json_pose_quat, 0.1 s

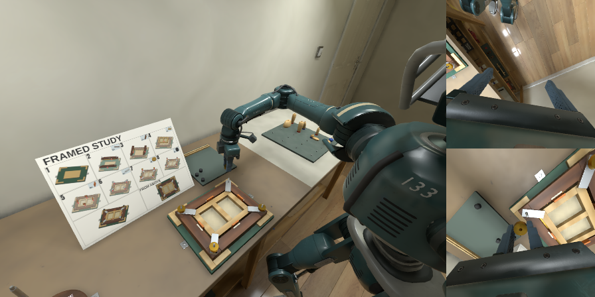R 415 -317 919, -1 -1 -100, -24 97 0, 26. L 348 290 1056, 0 0 -100, 0 100 0, 110. Base. Camera 483 296 1432, -6 -82 -57, -100 3 6
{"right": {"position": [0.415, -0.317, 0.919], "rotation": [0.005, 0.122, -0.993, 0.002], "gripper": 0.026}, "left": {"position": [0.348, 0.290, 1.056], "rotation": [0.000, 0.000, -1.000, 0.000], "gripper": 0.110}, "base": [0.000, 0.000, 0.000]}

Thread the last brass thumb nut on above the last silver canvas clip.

{"right": {"position": [0.409, -0.307, 0.906], "rotation": [0.004, 0.214, -0.977, 0.003], "gripper": 0.015}}
